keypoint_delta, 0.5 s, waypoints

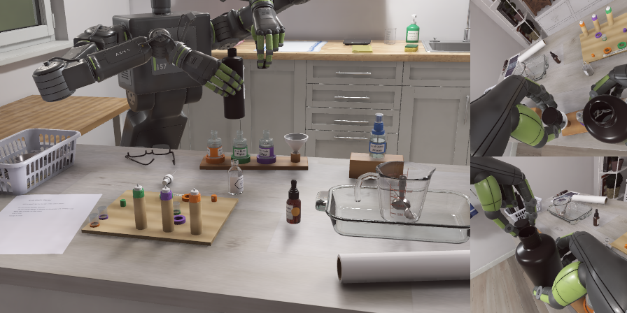R -15 293 1485, 71 62 33, 45 -4 -89, 48, tips 16 16 124, 22 79 126, 4 80 126, -13 76 122, -28 72 109. L 66 236 1456, 1 100 -1, -17 1 99, 23, tips 15 -25 124, 24 -62 126, 6 -64 125, -10 -41 57, -22 -41 51. Base. Camera 512, -1 32 95, 100 3 0

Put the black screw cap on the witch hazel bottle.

R500500500506499487493500512t504552479i498470492m500481495r501494499l500500500 L452443512502499488498499516t502486497i498509497m500506498r500498499l500500500 B500500500
